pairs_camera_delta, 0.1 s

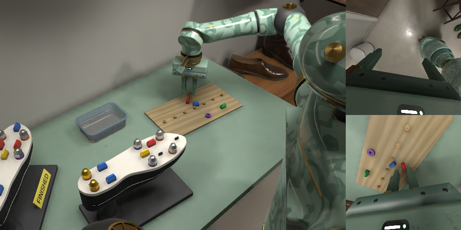R 55 -84 1213, -2 76 65, -98 -14 13, 22. L 32 451 224, -2 75 66, 23 -63 74, 110. Base. Camera 787, 2 -75 -66

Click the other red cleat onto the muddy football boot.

R: position x=+0 y=+6 z=+8 rotation rx=+0.5 ry=-0.5 rz=-0.2 | L: position x=+0 y=+0 z=+0 | base forward=+0 left=+0 turn_left=+0.0
